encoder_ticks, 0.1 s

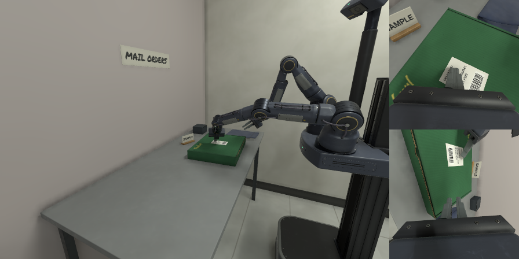R joints -33 51 -44 125 -10 -40 -71, 533 -203 167, 79 0 -62, 62 0 79, 10. L joints -5 89 19 29 -4 45 -65, 723 -74 89, 25 -59 -77, -92 -38 0, 0. Torso joints 584. Base. Camera 350 1152 520, 39 -88 -27, -92 -40 -2
1671,2634,1548,3475,1933,1597,1241,10,1993,3064,2268,2383,2001,2564,1304,0,584,0,0,2048

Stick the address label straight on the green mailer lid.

1671,2634,1549,3475,1933,1597,1241,10,1999,3022,2264,2485,2000,2505,1318,4,584,0,0,2048
